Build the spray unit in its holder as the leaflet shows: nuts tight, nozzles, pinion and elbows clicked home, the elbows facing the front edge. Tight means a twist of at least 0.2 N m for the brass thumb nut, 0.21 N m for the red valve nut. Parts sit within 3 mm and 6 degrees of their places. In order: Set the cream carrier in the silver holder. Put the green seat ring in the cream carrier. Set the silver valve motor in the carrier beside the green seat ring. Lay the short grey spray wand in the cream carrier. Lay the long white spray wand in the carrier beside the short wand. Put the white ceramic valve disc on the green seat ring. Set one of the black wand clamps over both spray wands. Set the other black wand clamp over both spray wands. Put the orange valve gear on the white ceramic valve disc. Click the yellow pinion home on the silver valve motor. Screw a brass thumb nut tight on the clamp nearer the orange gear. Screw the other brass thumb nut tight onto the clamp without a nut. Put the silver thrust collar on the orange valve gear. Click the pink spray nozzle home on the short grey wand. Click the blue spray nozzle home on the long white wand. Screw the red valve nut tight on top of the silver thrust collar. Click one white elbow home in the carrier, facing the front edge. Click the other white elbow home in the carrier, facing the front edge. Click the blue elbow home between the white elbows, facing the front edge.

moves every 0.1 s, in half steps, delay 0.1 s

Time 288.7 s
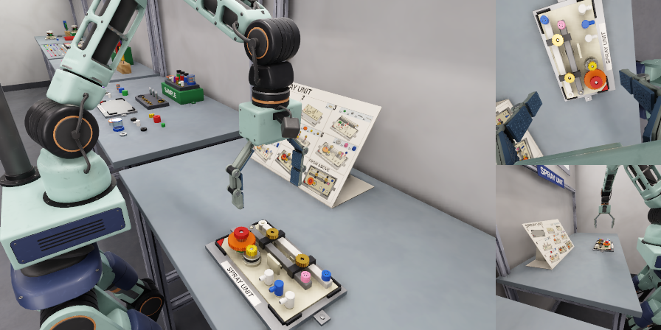C529 R504588380500600500416500445130e442488436

done
